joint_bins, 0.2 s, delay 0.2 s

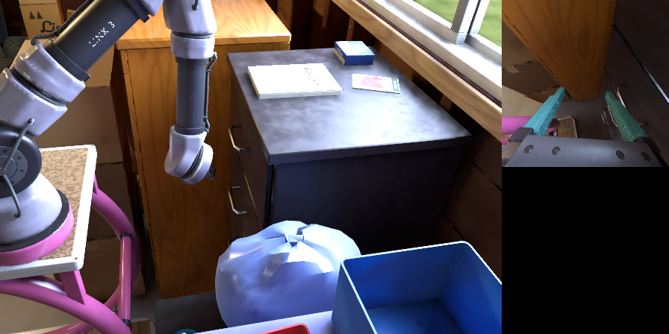R joints -23 47 -8 141 101 64 -9, 569 163 194, 10 71 -70, 94 -29 -16, 80. Camera 503 -757 903, 18 78 -60, 98 -20 3

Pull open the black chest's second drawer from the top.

107 124 125 120 147 88 165 255
